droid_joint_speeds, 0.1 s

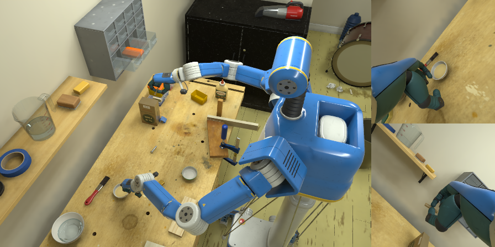R joints 57 44 -33 113 28 -83 51, 654 -96 466, 41 4 -91, 91 10 41, 0, tips 18 35 106, 19 52 108, 7 44 65. L joints 44 47 -60 74 40 -42 38, 672 254 85, 1 6 -100, -99 15 0, 23, tips 16 -21 107, 16 -73 108, 6 -44 74. Torso joints 816. Base. Camera 146 859 1436, 24 -62 -75, -94 -33 -2

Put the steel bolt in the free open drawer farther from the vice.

[-0.09, 0.10, 0.08, 0.03, 0.07, 0.08, -0.03, 1.00, 0.000, 0.000, 0.000, 0.000, 0.000, 0.000, 0.000, 0.000, 0.000, 0.03, -0.05, -0.01, 0.04, -0.09, -0.09, 0.07, 0.76, 0.000, 0.000, 0.000, 0.000, 0.000, 0.000, 0.000, 0.000, 0.000, 0.000, 0.012, -0.129, 0.00]
